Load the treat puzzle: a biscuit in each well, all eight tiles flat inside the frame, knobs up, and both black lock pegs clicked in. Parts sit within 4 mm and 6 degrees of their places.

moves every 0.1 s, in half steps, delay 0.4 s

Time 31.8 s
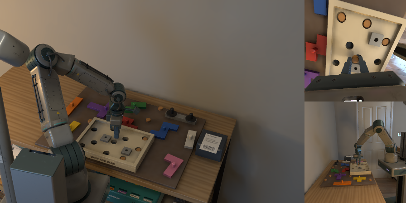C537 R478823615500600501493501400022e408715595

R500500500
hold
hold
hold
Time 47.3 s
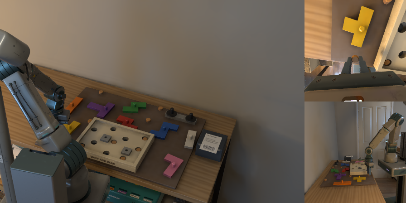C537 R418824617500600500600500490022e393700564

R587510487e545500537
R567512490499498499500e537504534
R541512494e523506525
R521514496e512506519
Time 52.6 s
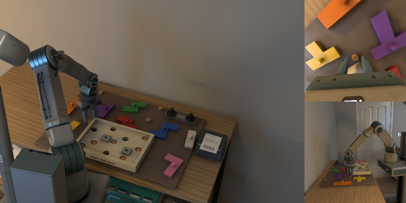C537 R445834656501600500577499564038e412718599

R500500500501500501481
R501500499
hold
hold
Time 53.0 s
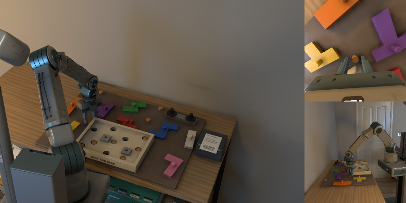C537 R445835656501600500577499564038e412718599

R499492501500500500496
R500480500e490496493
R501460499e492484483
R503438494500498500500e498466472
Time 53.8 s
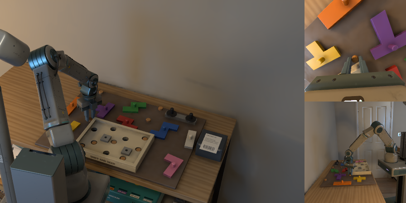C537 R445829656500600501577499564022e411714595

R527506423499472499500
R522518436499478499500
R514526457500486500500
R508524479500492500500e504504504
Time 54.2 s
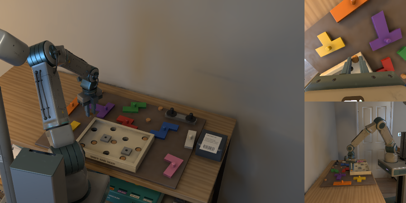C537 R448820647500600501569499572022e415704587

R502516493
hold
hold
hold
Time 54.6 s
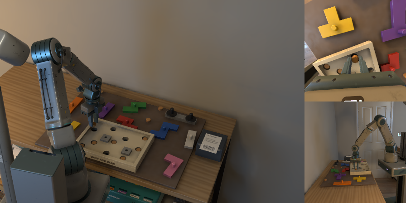C537 R452824635500600501558499581022e419701585

hold
hold
R501504499
R501508499
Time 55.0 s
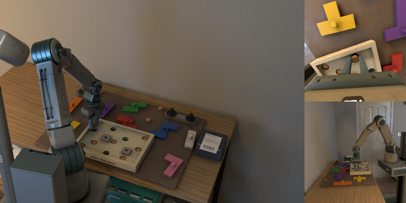C537 R452826635501600501557499582022e418702586

R501512499
R500512500
R500512500
R501510501
hold
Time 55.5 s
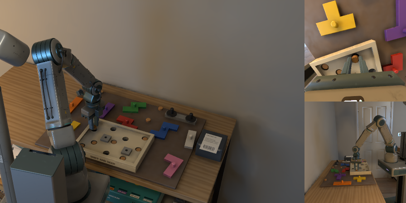C537 R452827635501600501557499582022e419702586

hold
hold
R499500499500500500510
hold
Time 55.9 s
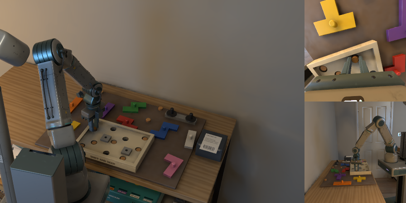C537 R452829635501600501557499582022e419704588

R500500500
hold
R500494500
R501482501
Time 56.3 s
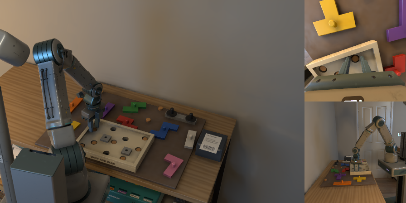C537 R452829635501600501557499582032e419703588

R499470517501506501500
R500462544501516504500
R500466571503526506500
R500476588505532506500e492528529
R500484593505534506500e490536536
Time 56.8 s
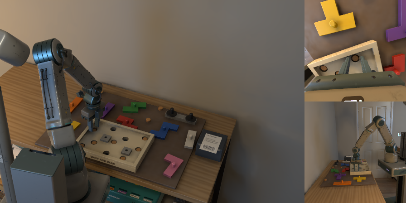C537 R452827635501600501558499582032e419702586

R498488595505532506500e494540541
R501492595508534506500e499542540
R501496595510534505500
R500500593510534505500
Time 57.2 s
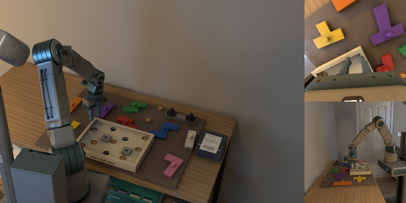C537 R452820651497600504573499568032e417707592

R500500593508534503500
R500502596508534503500
R500502596510534505500e506560541
R501504595510534505500
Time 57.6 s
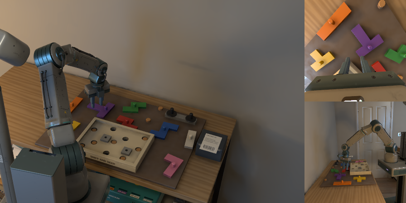C537 R452819671495599510588499548032e418717600

R501508595510534502500
R500512593510534502500
R500516591510532502500
R502520581508528500500
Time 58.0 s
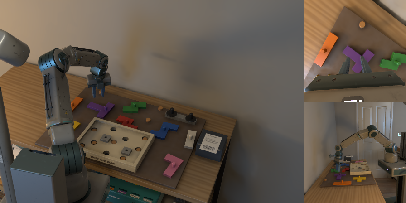C537 R452819692496598517597500524032e419730609

R503526565507524499500
R500528544506516500500
R501524521
R501514507503502500500
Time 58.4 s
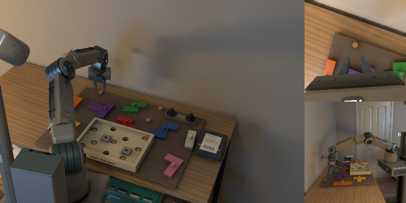C537 R452822711500597523600500500032e425747617

hold
hold
hold
hold
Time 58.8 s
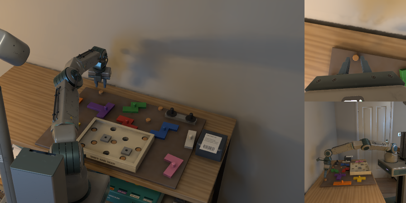C537 R452827719503597525600500491032e429755620

hold
R501512501500500500506
R503522503
R501528501
R500524500
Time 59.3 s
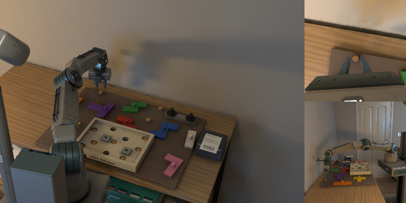C537 R452827719503597526600500490032e428755620

R500520500
R500516500
R501508499
hold
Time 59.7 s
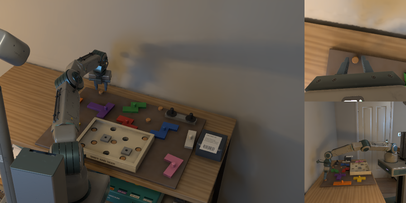C537 R452832719503597526600500490038e429758621

R501498501
hold
hold
R501498499500500500481
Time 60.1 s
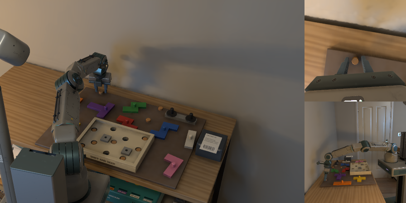C537 R452834719503597526600500490038e429759621

hold
R500500500
hold
R500498500
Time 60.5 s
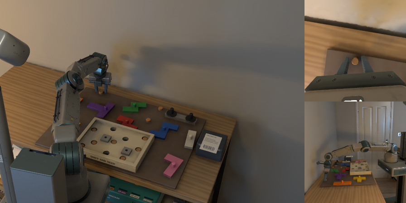C537 R452834719503597526600500490036e429759621

R500486497500500500496
R502472493e486480494
R508454471500502500500e468446483
R515446445500504500500e454416472
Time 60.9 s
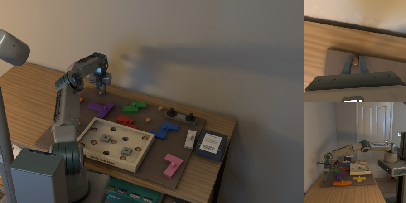C537 R452834720503597526600500491022e429759621

R521448420500508500500
R526462405499510499500
R528476398499510499500
R529484396499508499500
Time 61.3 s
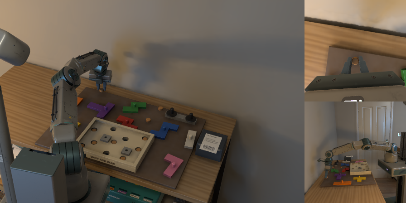C537 R454826714503596527599500489022e423748617

R530492395497508500500e483432456
R530498395499510501500e490440457
R529500396499510501500
R530500395499510499500
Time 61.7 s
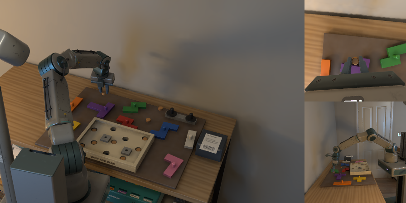C537 R460820692505596527598500482022e416728607

R530502395499510499500
R529506396497510500500e514452462
R529508399499510501500e518458467
R527512403500508500500
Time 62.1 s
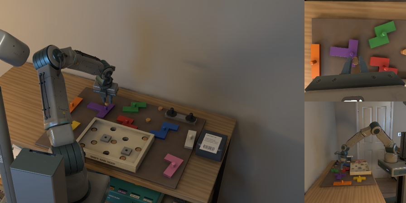C537 R466819670506596526597501475022e416715598

R525514416499508499500
R519516436
R513518461499504501500
R505518482
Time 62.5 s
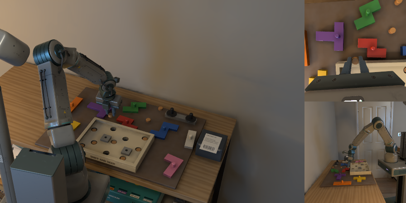C537 R472821648508596526595501469022e420705590

R502512493
hold
hold
hold
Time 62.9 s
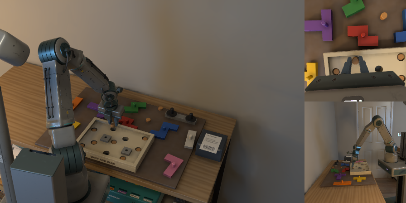C537 R475825639508596525594501466022e425702588

R503498500
hold
R500500500
hold
R500500500
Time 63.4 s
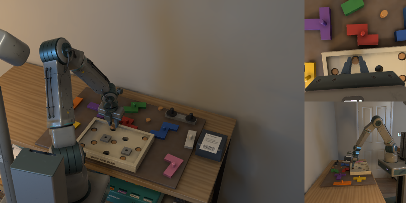C537 R475825638508597525594501466022e426702588

hold
R500502500
R500504500
R500508500
R500512500
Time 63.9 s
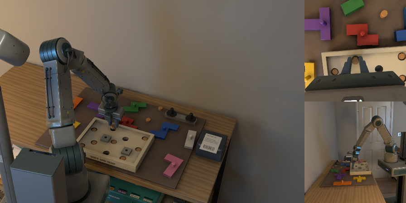C537 R475825638508596525594501466022e426702588

R500514500
R497512500
R499506499
R500502500
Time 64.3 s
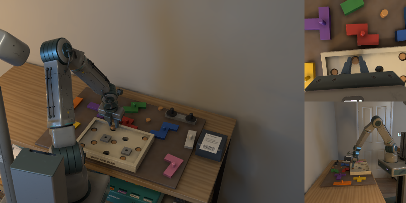C537 R475827638508596525594501466022e426703589

hold
hold
hold
R501500499500500500510
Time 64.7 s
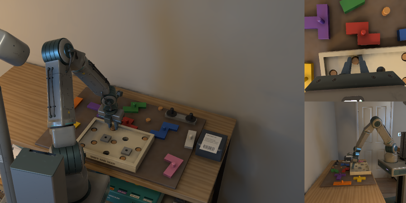C537 R475829638508596525594501466022e427703590

hold
R500500500
hold
R501494501
R504482504e486498494
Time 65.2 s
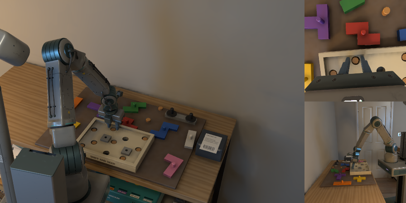C537 R475829638508596525594501466032e427703590

R519474518
R543478540496500501500
R565484557493500501500
R577490568493500501500
R580492571494500503500
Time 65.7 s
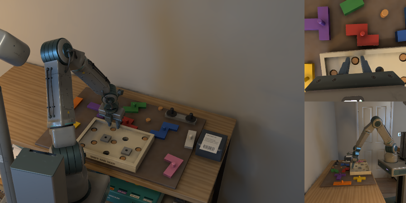C537 R476825640508596525594501466032e425703589

R581496572494500503500e542564557
R581498572494500503500e546568555
R578500572494500503500
R581502572496500501500
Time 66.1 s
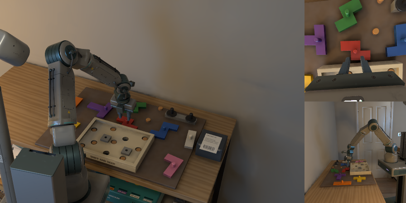C537 R492823654507598520594500466032e431713600

R582504574496500501500
R580504573496502501500
R578508572496500501500
R570512563497500503500
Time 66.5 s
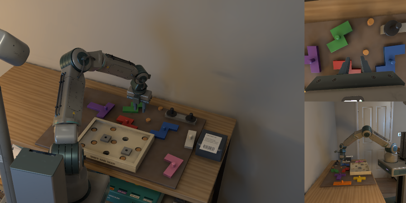C537 R509822669505599515594500466032e443728611

R559514552497500503500
R541514538499500501500
R520516522
R505514511
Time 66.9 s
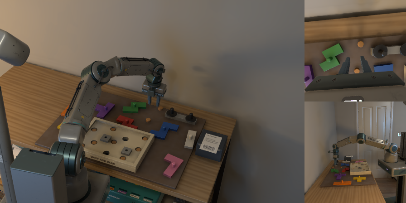C537 R526824684504599510594500465032e463747616

hold
hold
R500498500
hold
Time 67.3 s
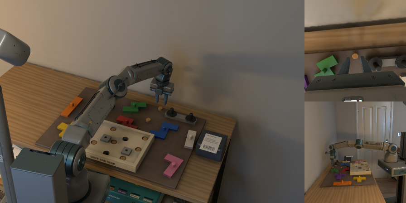C537 R531828689503600508594500465032e475760615

hold
R501500499
hold
hold
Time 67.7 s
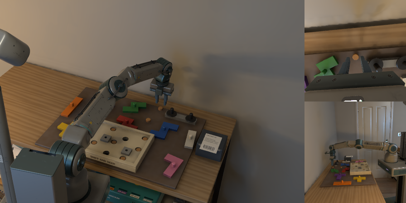C537 R531828689504600509594500465032e475759615

R500510500500500500506
R503522500
R503528500
R501526499
R499522499
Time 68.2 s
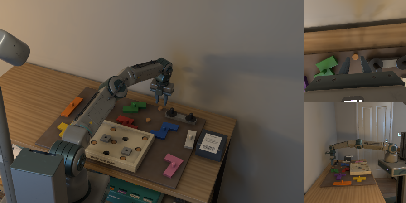C537 R531828689504600509594500465032e475760615

R500514500
R500506500
R500502500
hold
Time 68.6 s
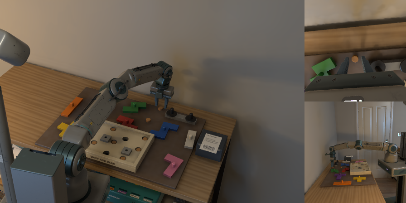C537 R532833689504600509594500465038e475762615

hold
R500500500500500500481
hold
hold
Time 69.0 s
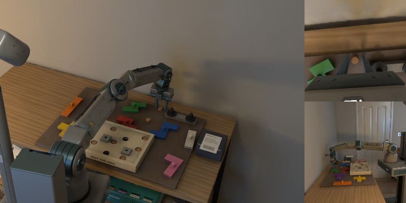C537 R532835689504600509594500465038e476763615

hold
R501498499
R500486497500500500496
R497472494
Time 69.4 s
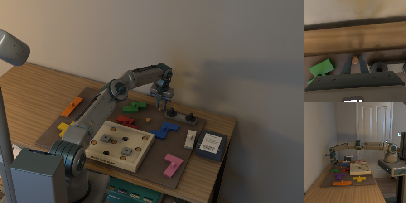C537 R532835689504600509594500465022e476763615

R485456478e457446507
R472448458e429416506
R458448438e412398497
R450460420e413398489
R446474413e419408480
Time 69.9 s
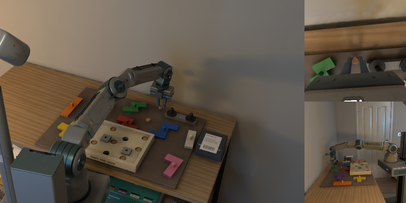C537 R531830687503600509594500465022e471757616

R446482410
R446490410
R446496410
R446498410e447440464
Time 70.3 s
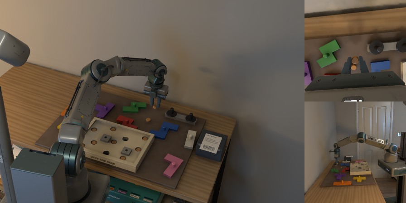C537 R521821671503599510594500465022e453735613

R446500410
R446502410
R446506410
R446508413e470456457
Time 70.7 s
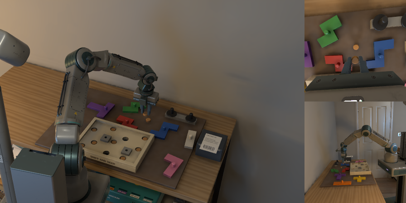C537 R509820652503599510594500465022e441720606

R449512419e474462461
R458514432e484470468
R469516447
R481518468
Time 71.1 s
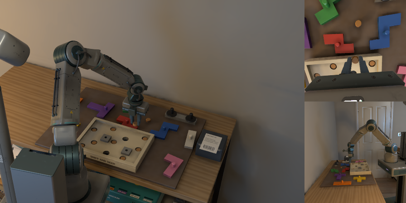C537 R497821633503599510594501465022e434708596

R492516486
R497510497
R500502500500498500500
R500500500
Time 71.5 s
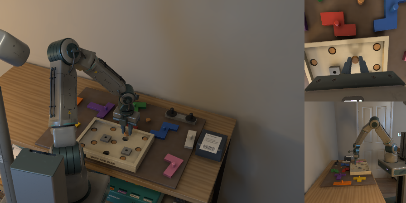C537 R490824622503599510594500465022e432703591

R500500500500500500500
hold
hold
hold
